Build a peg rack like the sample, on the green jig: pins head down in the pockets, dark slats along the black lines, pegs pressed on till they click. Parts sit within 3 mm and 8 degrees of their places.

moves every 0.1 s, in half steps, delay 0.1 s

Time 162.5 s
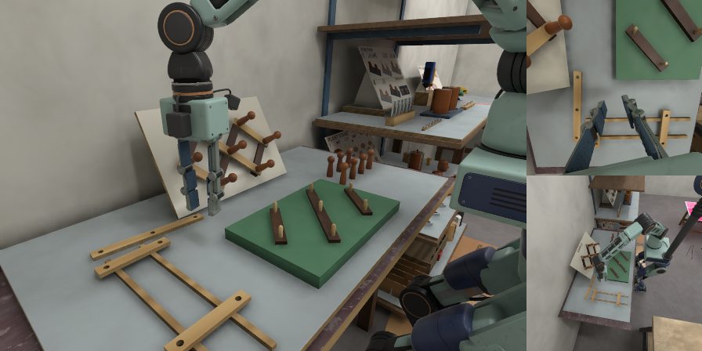C521 R466563374501600501588499453036e541452366

R403522466499524503500
R415524470499522503500
R427528475499518503500
R452534483499512503500
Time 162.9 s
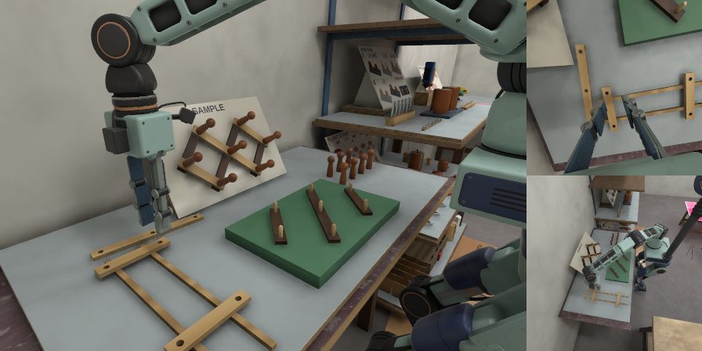C521 R445567367502600501578499438036e529474365

R474534493498506504500
R489524497
R494512501
R497506499
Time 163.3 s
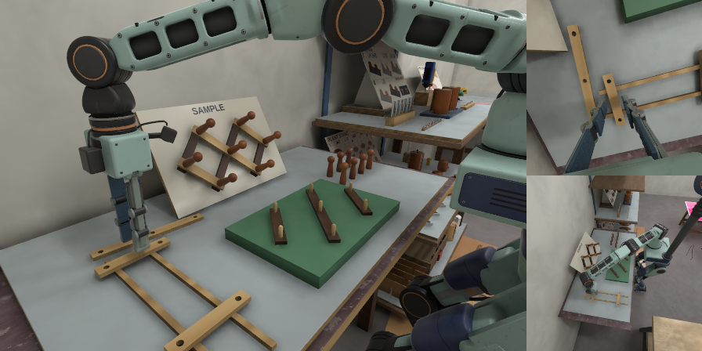C521 R439574365501600500575500433036e525488367

R498502501500500500500
R500500500
hold
hold
